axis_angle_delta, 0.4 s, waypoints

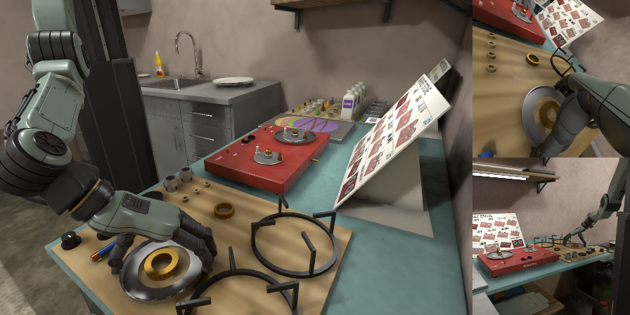R 655 198 17, 1 2 -100, 7 100 2, 115, tips 20 -25 140, 27 136 142, 5 137 143, -16 133 142. Base. Camera 1005 258 373, -88 21 -43, 26 97 -4

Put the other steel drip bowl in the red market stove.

position: 0.0 0.1 0.6; rotation: 0.90 0.39 0.18 0.2; thumb: -0.2 1.2 0.4; index: 0.0 -1.1 0.4; middle: 0.0 -0.8 0.3; ring: 0.0 -0.5 0.2
base: 0.0 0.0 0.0
